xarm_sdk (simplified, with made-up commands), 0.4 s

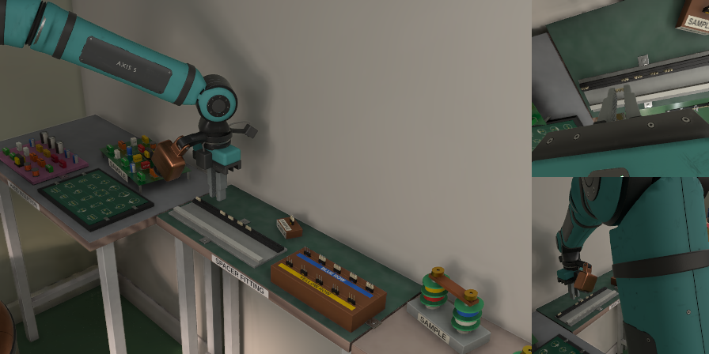R 751 234 66, 0 0 -100, 75 -67 0, 14. Base. Camera 960 -1019 764, -7 88 -46, 100 8 1
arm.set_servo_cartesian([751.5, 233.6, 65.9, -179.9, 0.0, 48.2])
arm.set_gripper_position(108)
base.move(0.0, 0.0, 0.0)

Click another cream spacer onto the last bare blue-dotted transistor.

arm.set_servo_cartesian([822.7, 166.8, 84.8, -180.2, 0.0, 48.1])
arm.set_gripper_position(63)
